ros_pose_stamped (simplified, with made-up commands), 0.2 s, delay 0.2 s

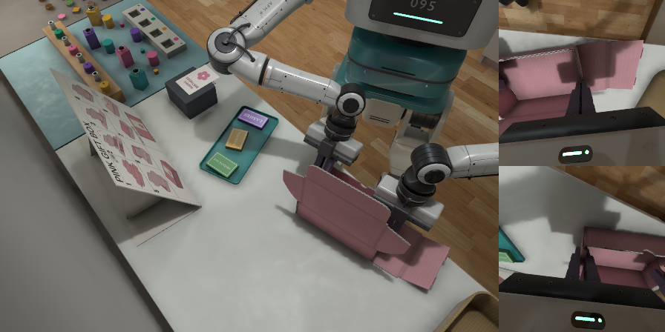R 417 -109 30, 42 -11 -90, 26 97 0, 8. L 500 86 43, 21 -6 -98, 25 97 0, 2. Base. Camera 932 -30 910, -49 -25 -84, -39 92 -5
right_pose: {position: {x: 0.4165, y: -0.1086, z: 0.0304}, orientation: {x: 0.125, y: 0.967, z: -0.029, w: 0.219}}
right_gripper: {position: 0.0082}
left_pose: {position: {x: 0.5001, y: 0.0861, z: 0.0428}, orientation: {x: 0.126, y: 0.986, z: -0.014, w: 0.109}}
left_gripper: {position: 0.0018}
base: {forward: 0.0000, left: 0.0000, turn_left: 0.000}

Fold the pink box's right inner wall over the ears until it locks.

right_pose: {position: {x: 0.4166, y: -0.1088, z: 0.0275}, orientation: {x: 0.126, y: 0.968, z: -0.026, w: 0.215}}
right_gripper: {position: 0.0040}
left_pose: {position: {x: 0.4996, y: 0.0853, z: 0.0429}, orientation: {x: 0.128, y: 0.987, z: -0.012, w: 0.100}}
left_gripper: {position: 0.0218}
base: {forward: -0.0001, left: 0.0000, turn_left: 0.000}
